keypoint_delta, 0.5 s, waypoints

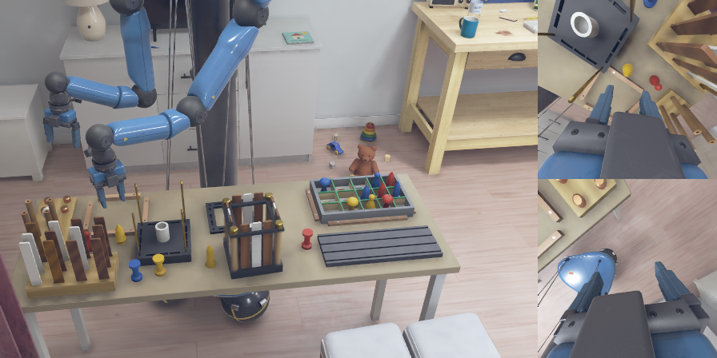R -712 1065 1663, -9 99 -6, -96 -7 28, 94. L -458 1052 1317, 1 100 0, -83 1 -56, 48. Base. Camera 1226, 1 59 81, 100 -1 0

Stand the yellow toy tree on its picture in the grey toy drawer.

R501500500 L502619500498499499498501499 B500500500
